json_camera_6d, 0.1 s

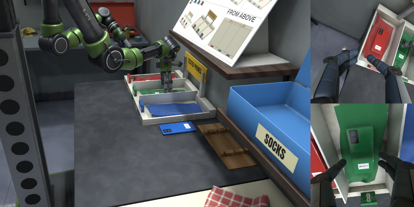R 50 -89 1368, 1 89 46, 21 45 -87, 76, tips 0 -47 146, 12 46 147, -12 46 146. L -143 -286 1503, 45 72 52, 52 26 -81, 21, tips 0 20 145, 12 -18 146, -12 -18 146. Base. Camera 625, 3 -88 -47
{"right": {"position": [0.050, -0.089, 1.368], "rotation": [0.978, -0.103, 0.184, 0.211, 0.450, -0.868], "gripper": 0.076, "thumb": [0.000, -0.047, 0.146], "index": [0.012, 0.046, 0.147], "middle": [-0.012, 0.046, 0.146]}, "left": {"position": [-0.143, -0.286, 1.503], "rotation": [0.726, -0.637, 0.260, 0.522, 0.265, -0.811], "gripper": 0.021, "thumb": [0.000, 0.020, 0.145], "index": [0.012, -0.018, 0.146], "middle": [-0.012, -0.018, 0.146]}, "base": [0.000, 0.000, 0.000]}

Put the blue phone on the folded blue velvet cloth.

{"right": {"position": [0.026, -0.112, 1.337], "rotation": [0.973, -0.156, 0.168, 0.222, 0.460, -0.860], "gripper": 0.076, "thumb": [0.000, -0.047, 0.146], "index": [0.012, 0.046, 0.147], "middle": [-0.012, 0.046, 0.146]}, "left": {"position": [-0.143, -0.286, 1.503], "rotation": [0.726, -0.637, 0.260, 0.522, 0.265, -0.811], "gripper": 0.021, "thumb": [0.000, 0.020, 0.145], "index": [0.012, -0.018, 0.146], "middle": [-0.012, -0.019, 0.147]}, "base": [0.000, 0.000, 0.000]}
